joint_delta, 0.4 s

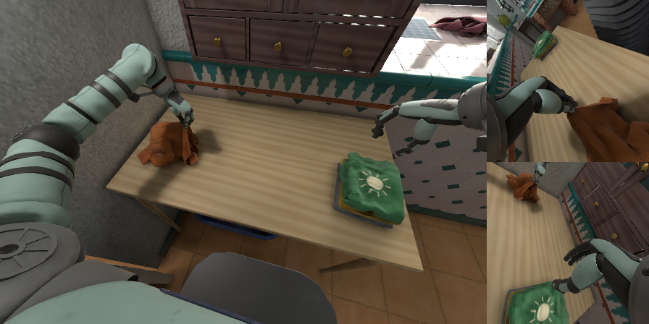R joints 75 86 -49 126 112 -72 42, 437 -197 1090, 0 1 -100, 76 65 0, 41, tips 13 12 104, 17 66 105, 3 66 105. L joints 54 64 -32 77 136 -111 -35, 513 344 957, 0 15 -99, 1 99 15, 0, tips 11 -39 105, 19 -43 106, 4 -41 107. Torso joints 252. Base. Head 15 48. Camera 128 21 1368, 55 17 -81, 26 -97 -3

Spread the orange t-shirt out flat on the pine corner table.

R500500500500500500500501t500500500i500500500m500500500 L502504503505506505509500t507466480i497523488m501515491 B500500500
